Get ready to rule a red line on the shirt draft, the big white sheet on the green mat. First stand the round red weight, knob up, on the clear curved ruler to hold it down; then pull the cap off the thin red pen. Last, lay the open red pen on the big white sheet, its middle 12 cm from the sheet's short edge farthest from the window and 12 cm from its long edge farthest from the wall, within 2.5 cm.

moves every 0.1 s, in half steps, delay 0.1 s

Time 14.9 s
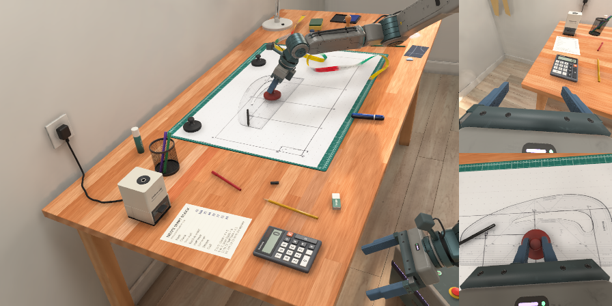C536 R524699622455586522545500590025e639653623 L551687389415550514519505598110e682686403

R503502497
hold
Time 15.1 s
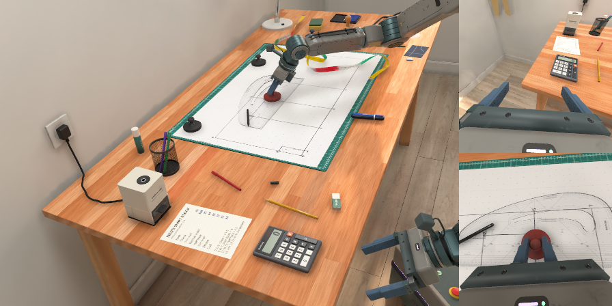C536 R524701622455586522545500590025e639653623 L551687389415550514519505598110e682686403

hold
hold
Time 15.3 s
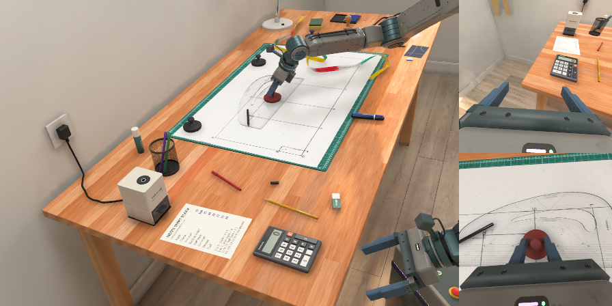C536 R524700622455586522545500590057e639653623 L551687389415550514519505598110e682686403

hold
hold
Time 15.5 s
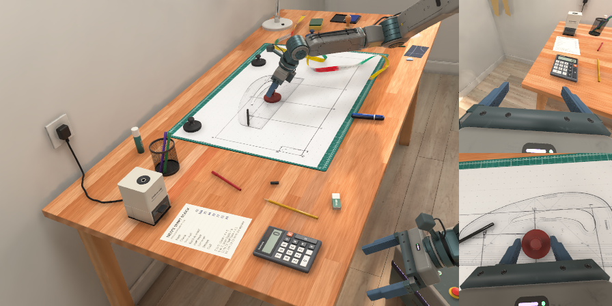C536 R524700622455586522545500590060e639653623 L551687389415550514519505598110e682686403

hold
hold
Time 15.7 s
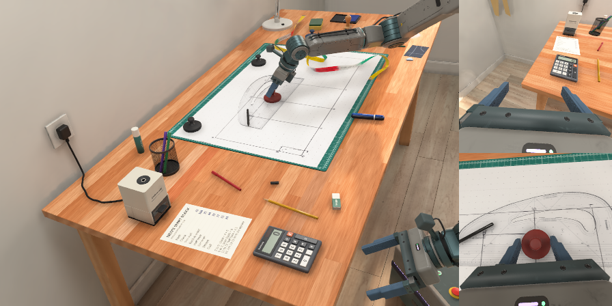C536 R524700622455586522545500590060e639653623 L551687389415550514519505598110e682686403

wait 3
R503496499
hold
hold
R509462488
R511430472500498500500
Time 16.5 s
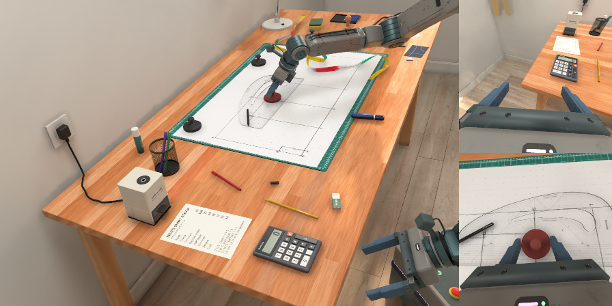C536 R524700622455586522545500590060e639653623 L551687389415550514519505598110e682686403

R503420437
R489436404498498499486
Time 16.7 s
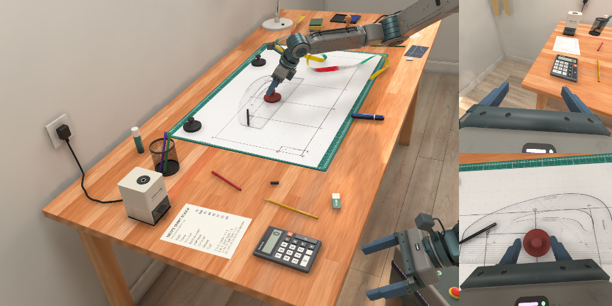C536 R525694619455586522544500590060e638650625 L551687389415550514519505598110e682686403

R473462380498498499500
R464480371500496500500
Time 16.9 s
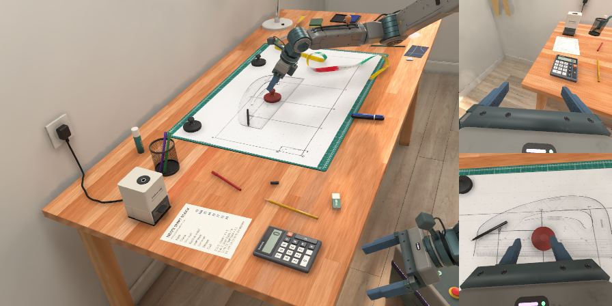C536 R524689611455587521544501590060e634656619 L551687389414550514519505598110e682686403

R460492369
R460496369
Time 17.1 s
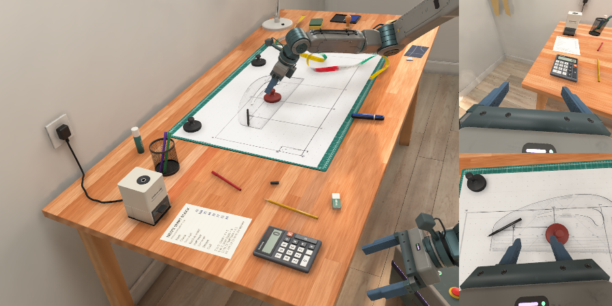C536 R520688599455587521543500590060e629663608 L551687389415550514519505598110e681686403

R460496369500498500500
R460498369
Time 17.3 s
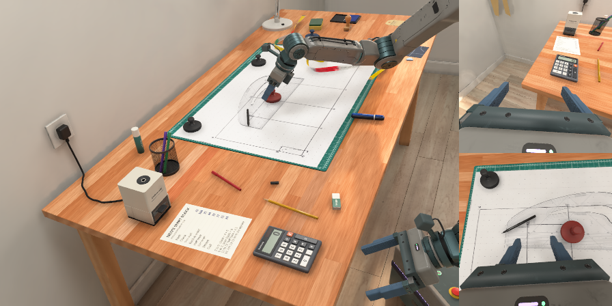C536 R517688588455587521542500591060e624668596 L551687389415550514519505598110e682686403

R460498369500496500500
R460500369
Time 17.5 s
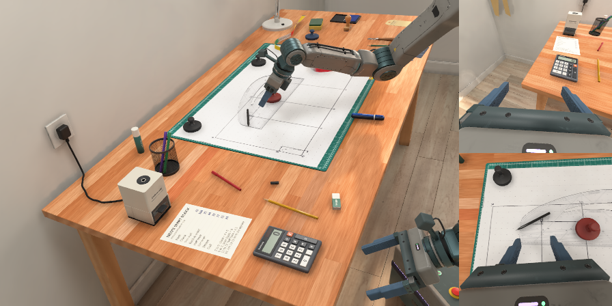C536 R513688577455587520542500591046e620672583 L551687389415550514519505598110e682686403

R459498371
R459498371500498500500
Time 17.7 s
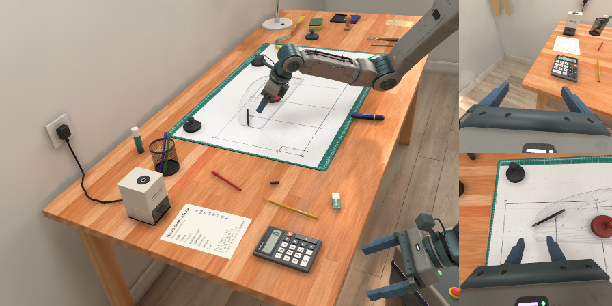C536 R509688566454587520541500591046e616673571 L551687389415550514519505598110e682686403

R459498371500496500500
R460500369
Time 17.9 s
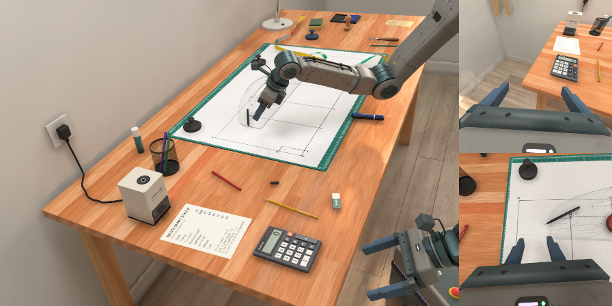C536 R506688554455587520540500592046e612673560 L551687389415550514519505598110e682686403

R459500371499496502500
R459498371
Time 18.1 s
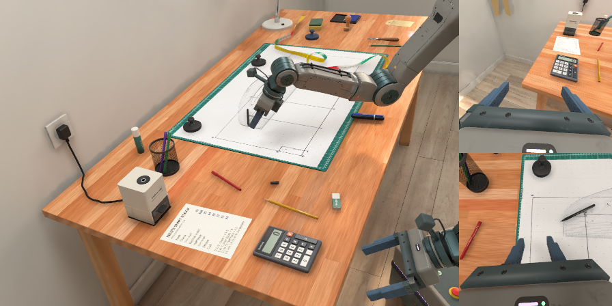C536 R502689543454587519539500592046e609671549 L551687389415550514519505598110e682686403

R459498371
R459498371500498500500
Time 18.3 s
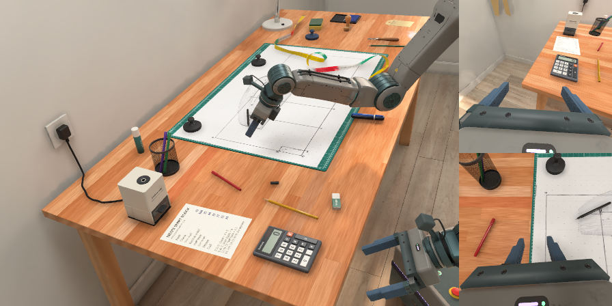C536 R498689532454587519538500592046e606669540 L551687389415550514519505598110e682686403

R459500371500496500500
R459500371
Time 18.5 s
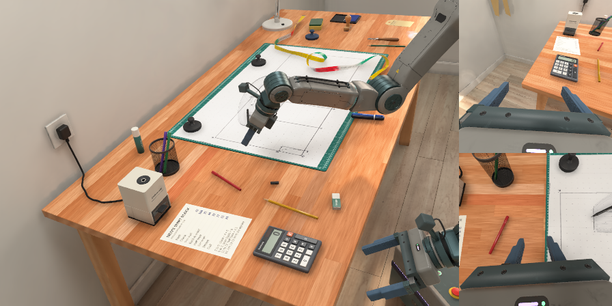C536 R494689520454587519538500593046e603664531 L551687389415550514519505598110e682686403

R460502376499496502500
R460508386
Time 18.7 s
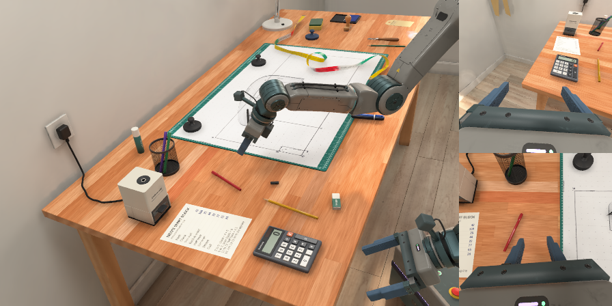C536 R491689509454587518537500593046e600659523 L551687389415550514519505598110e682686403

R465524412
R473536443500498500500
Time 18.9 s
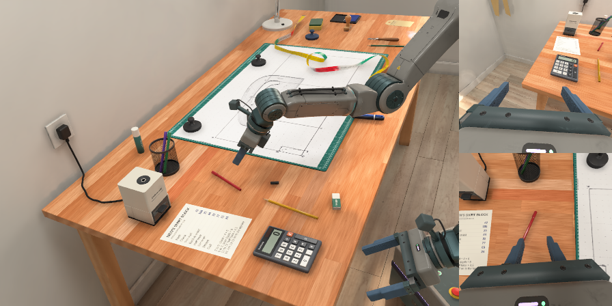C536 R487690499453587518536500593046e597653518 L551687389415550514519505598110e682686403

R485532473
hold
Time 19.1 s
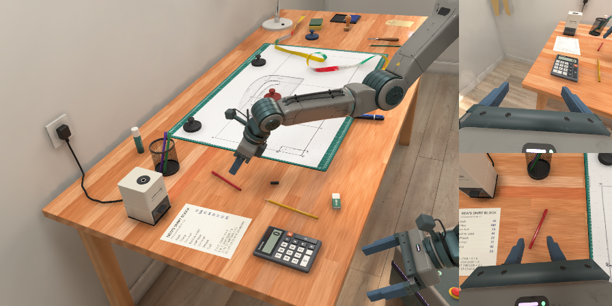C536 R485694494454587518536500593046e595649516 L551687389415550514519505598110e682686403

R499502502
R501498503
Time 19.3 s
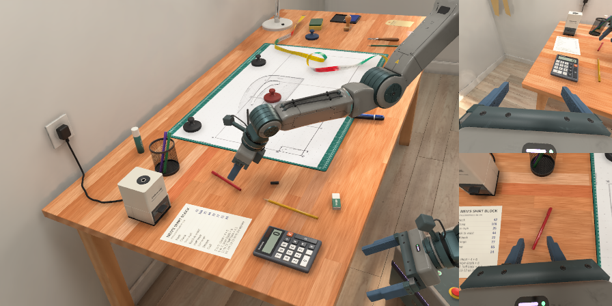C536 R484695493454587518535500593046e595649515 L551687389415550514519505598110e682686403

hold
hold
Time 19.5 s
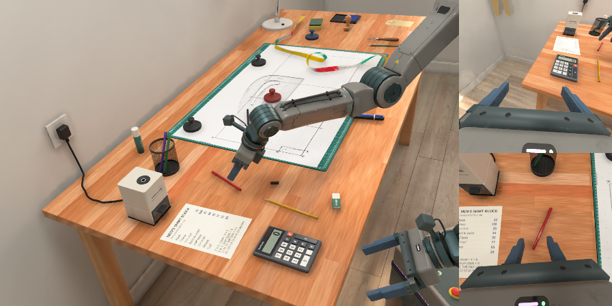C536 R484695493453587518535500594046e595649515 L551687389414550514519505598110e682686403

hold
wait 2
R502498505
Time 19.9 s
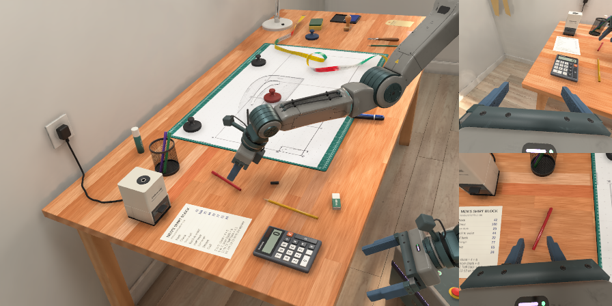C536 R484696493453587518535500594046e595649516 L551687389415550514519505598110e682686403

hold
hold
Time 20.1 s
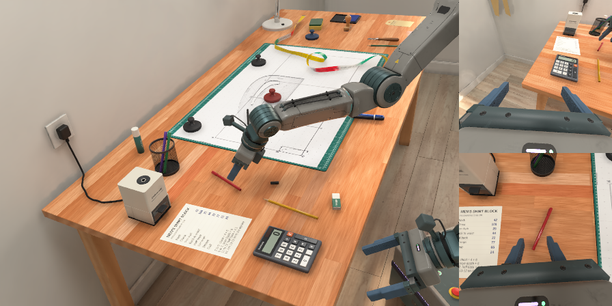C536 R484696494454587518535500594046e595649516 L551687389415550514519505598110e682686403

hold
R498518506
R495540509500498500500
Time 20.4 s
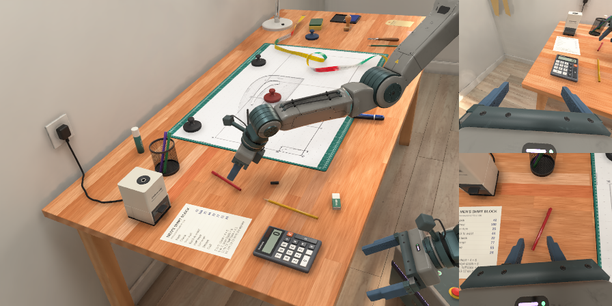C536 R484696494453587518535500594046e594649516 L551687389415550514519505598110e682686403

R492556510500496500500
R490556509499496502500
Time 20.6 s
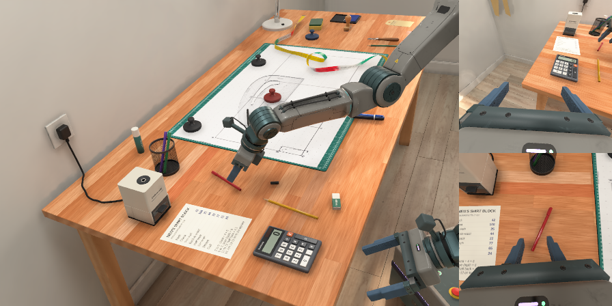C536 R483700494453587518535500594046e593648517 L551687389414550514519505598110e682686403

R492544505
R494532504
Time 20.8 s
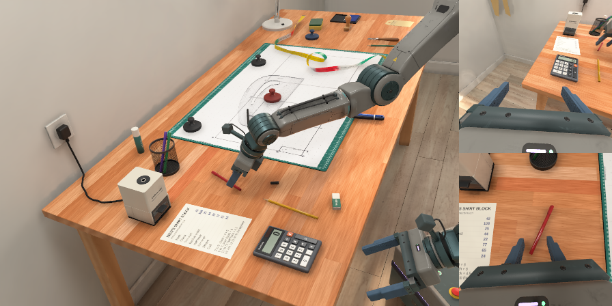C536 R482705495453587517534500594046e592646517 L551687389415550514519505598110e682686403

R497516503
hold
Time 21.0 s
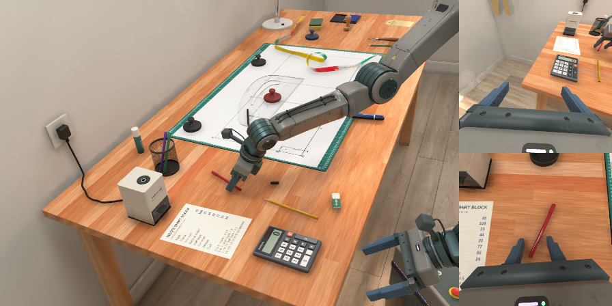C536 R481708495453586517534500594046e591645517 L551687389415550514519505598110e682686403

hold
R501500503500500500460
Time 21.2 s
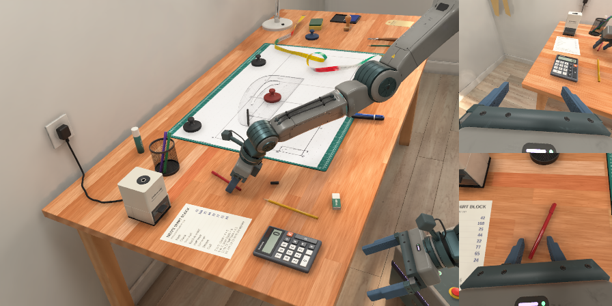C536 R481708495452586517534500594046e591644517 L551687389414550514519505598110e682686403

R501500503500500500460
R501500503500500500460
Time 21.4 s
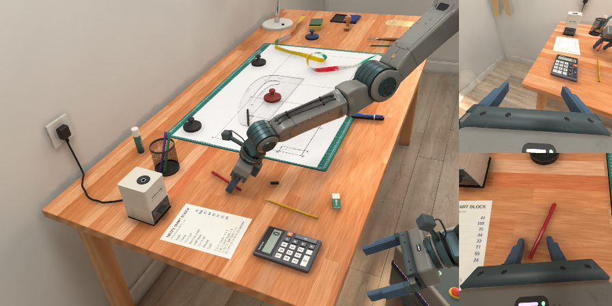C536 R481708495453586517534500594047e591644517 L551687389414550514519505598110e682686403

hold
R501500503500498500460
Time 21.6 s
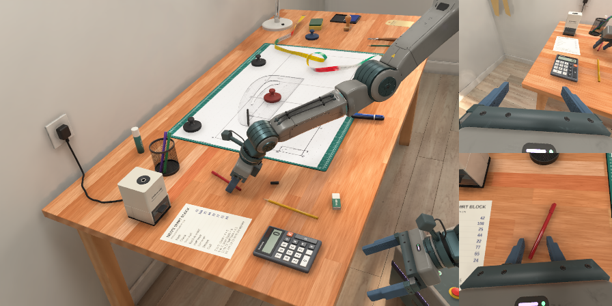C536 R481708495453586517534500594024e591644517 L551687389414550514519505598110e682686403

R503500503500498500476
hold
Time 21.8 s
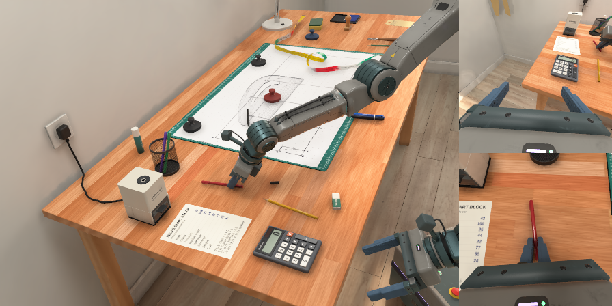C536 R481708495453586517533500594008e591644517 L551687389414550514519505598110e682686403

hold
hold
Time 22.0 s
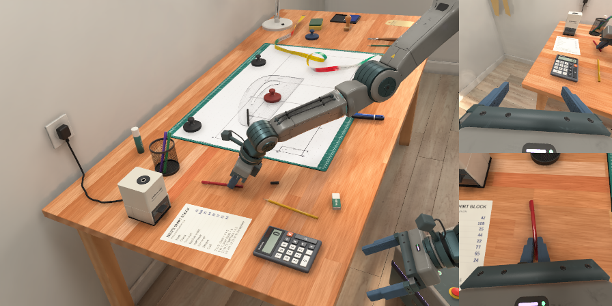C536 R481708495452586517533500594008e591645517 L551687389414550514519505598110e682686403

hold
R509478499500496500500
R516456498502490501500
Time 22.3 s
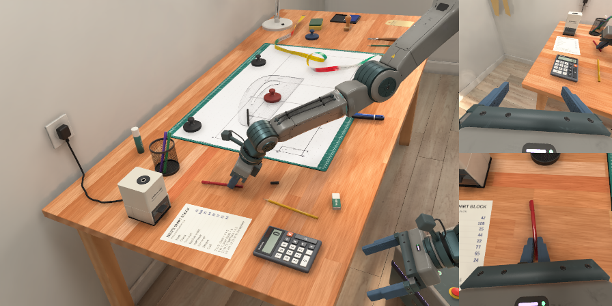C536 R481708495452586517533500595008e591645517 L551687389415550514519505598110e682686403

R520440493505476504500
R523444491507466505500 L500494504499502502460
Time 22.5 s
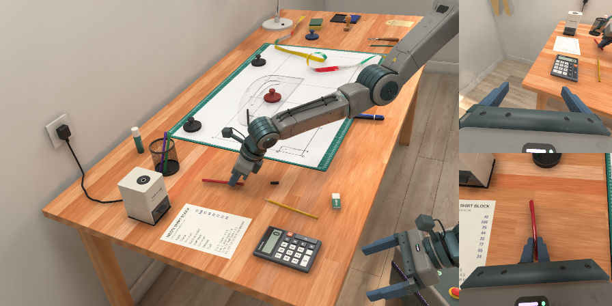C536 R482703495451586515527499596008e595650518 L551687389415550514519505598110e682686403

R525454490509458505500 L493490525494514500460
R528462489511454506500 L480488548487528499460
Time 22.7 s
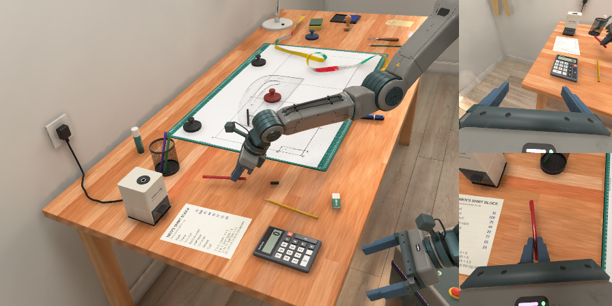C536 R484699494448585511516497599008e598655518 L551687390415550516521506598109e681686404

R533468487511454506500 L471484566481538499460
R535472486511454506500 L470482572479540498460
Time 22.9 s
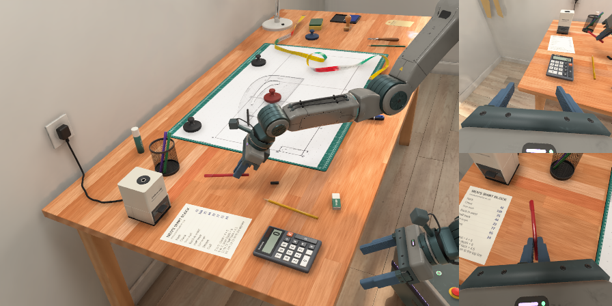C536 R487696493445584506501494600008e602660519 L548686395417551522532511594070e677685406

R537472486511454506500 L472482573479540498462
R540474485511454506500 L473480571481542499500
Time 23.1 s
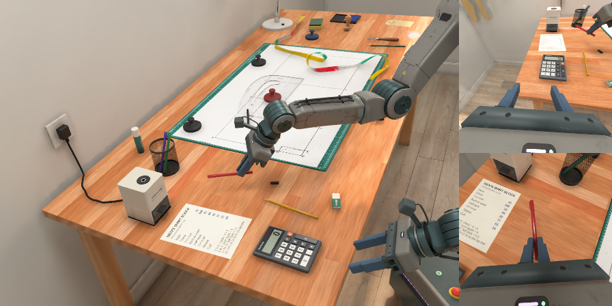C536 R490694491443582501488491599008e606663520 L545684401420553529543516589043e672684408

R540474485509454505500 L473482571481542499500
R541476483509454505500 L471482570481542499500
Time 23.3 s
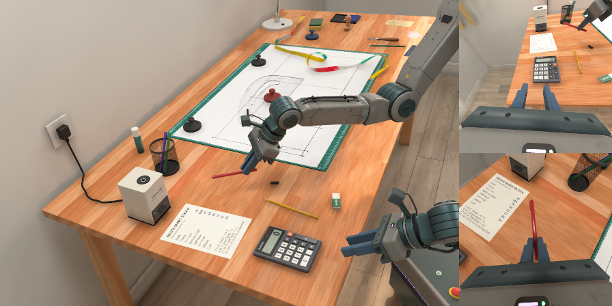C536 R494692490442581495474487596008e609666520 L543683407425555536554521581032e666683411

R540480485509454505500 L471484570480542501500
R542482484510454508500 L471482570480542501500
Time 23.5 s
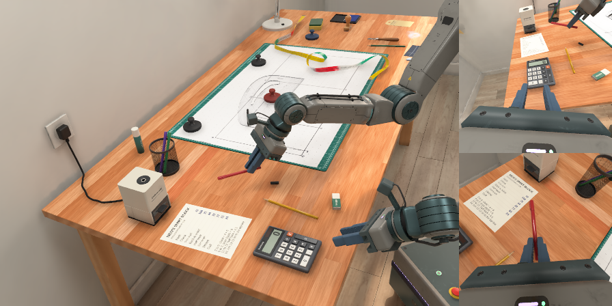C536 R497690488442581489461484591008e612669521 L540682413429557541564526573032e661681414

R542482484510454508500 L474484569479542498500
R545482483511454506500 L474482567479540498500
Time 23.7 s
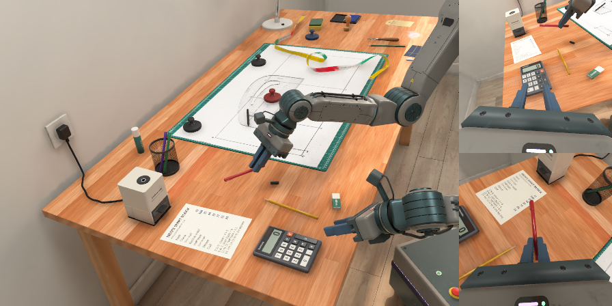C536 R501689487442580484449480584008e615671522 L537681419435560547572530562032e655679417

R544482485509454505500 L476482568479540498500
R544484485509454505500 L474484567481540499500
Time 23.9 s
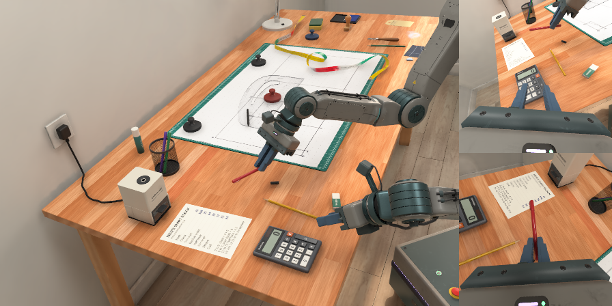C536 R504687485443579478439477576008e618673523 L535679425441563550579533551032e649676420

R546484485509454505500 L474484567481542499500
R547484484511454506500 L474484567481542499500
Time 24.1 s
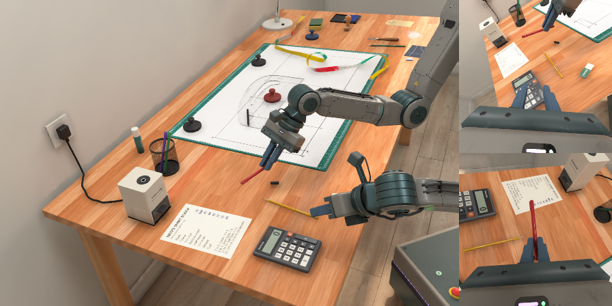C536 R508686484445579472429474566008e620675524 L532678431448566553585536539032e644673423

R547484484511454506500 L474482567479542498500
R547486484511454506500 L475482565479540498500
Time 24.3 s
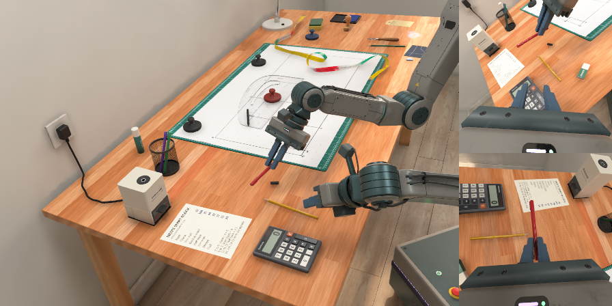C536 R512685483448579468421470554008e621676524 L530677437455570556589537525032e638668426

R547484484509454505500 L475482565479540498500
R547484484509454505500 L476484564481540499500
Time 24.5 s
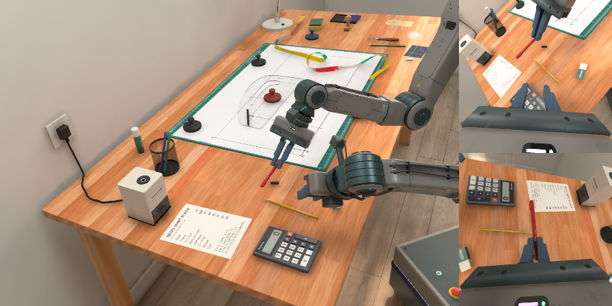C536 R516684481451579463415467542008e623677525 L528676442462574556592538512032e633664430

R549484484509454505500 L476484564480540501500
R546486485509456505500 L478484558480538501500
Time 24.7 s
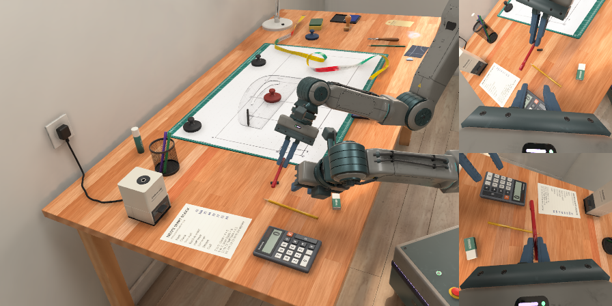C536 R520683480455579459411465529008e624678525 L525675448469577556592538498032e628659433

R532488489507470505500 L486488542487528499500
R517494494 L494492521494514500500
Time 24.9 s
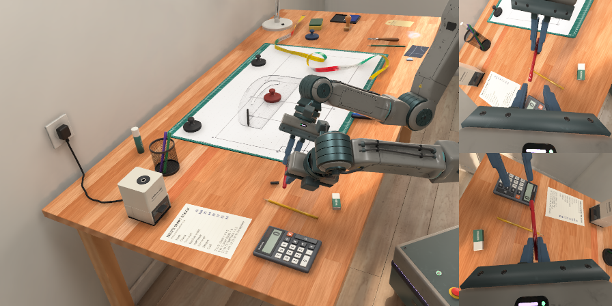C536 R523682479459580456409463517008e624678525 L523674453475580555592538487032e624654435

hold
hold
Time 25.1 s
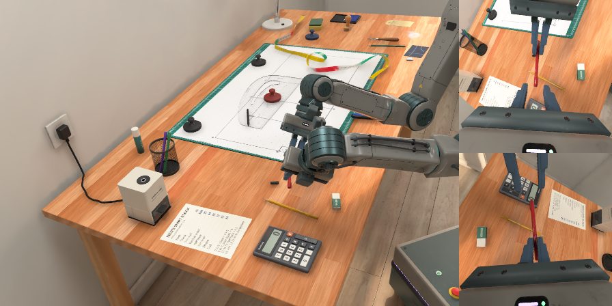C536 R524682478460580455409463516008e625678525 L523674454476580555591537485032e623653435

hold
hold
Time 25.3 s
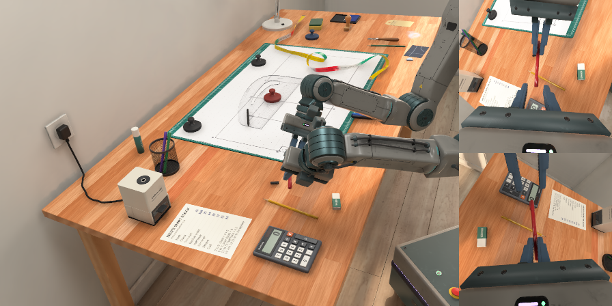C536 R524682478460580455409463516008e625678525 L523674453476580555591538485032e623653435

hold
L503496499
R501496498 L503494499
hold
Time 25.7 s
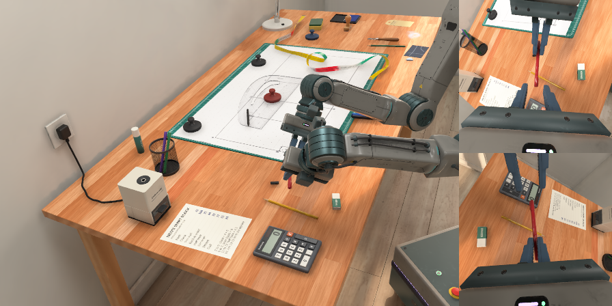C536 R524682478460580455409463516008e625678525 L523674453476580555591538485032e623653435

hold
hold
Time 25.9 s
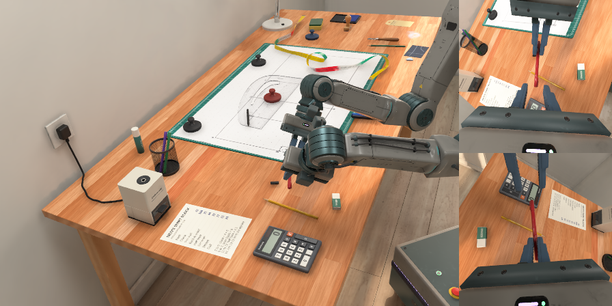C536 R524682478460580456409463516008e624678525 L523673453476580555591538485032e623653435

L501512509498500499500
L495526518
L493536523
